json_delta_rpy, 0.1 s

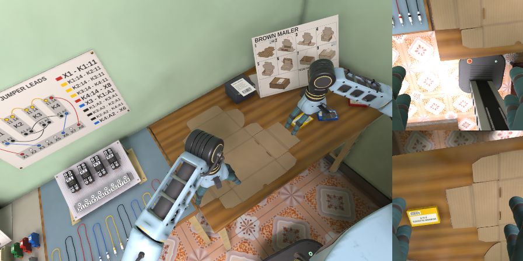R 473 -184 187, 0 0 -100, 0 100 0, 112, tips 19 -66 131, 19 66 131, -19 66 131, -19 -66 131. L 374 232 253, 0 0 -100, 0 -100 0, 112, tips 19 66 131, 19 -66 131, -19 -66 131, -19 66 131. Base. Camera 104 286 888, 61 -11 -79, -39 -90 -18

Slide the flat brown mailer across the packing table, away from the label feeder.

{"right": {"position": {"x": 1.4, "y": -0.2, "z": -0.7}}, "left": {"position": {"x": 1.7, "y": -0.2, "z": -0.6}}, "base": {"forward": 10.5, "left": -2.0, "turn_left": 2.1}}
